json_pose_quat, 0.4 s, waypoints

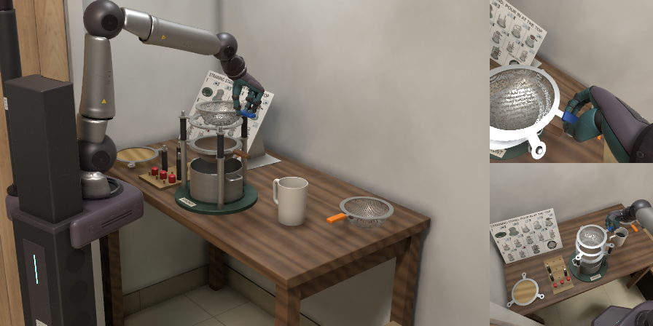R 511 -153 320, -5 11 -99, 96 -28 -8, 16, tips 15 32 124, 24 63 125, 6 63 124, -10 43 56, -22 42 51. Base. Camera -1103 -1334 937, 75 55 -36, 59 -81 1
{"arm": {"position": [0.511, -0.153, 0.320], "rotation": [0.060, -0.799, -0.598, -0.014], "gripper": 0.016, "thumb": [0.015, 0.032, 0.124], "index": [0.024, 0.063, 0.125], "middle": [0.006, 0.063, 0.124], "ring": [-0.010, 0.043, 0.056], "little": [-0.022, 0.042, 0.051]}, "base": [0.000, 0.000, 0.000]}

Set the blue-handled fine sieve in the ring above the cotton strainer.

{"arm": {"position": [0.502, -0.141, 0.306], "rotation": [0.064, -0.791, -0.609, -0.016], "gripper": 0.002, "thumb": [0.018, 0.056, 0.114], "index": [0.021, 0.049, 0.120], "middle": [0.005, 0.053, 0.120], "ring": [-0.010, 0.044, 0.055], "little": [-0.022, 0.042, 0.050]}}
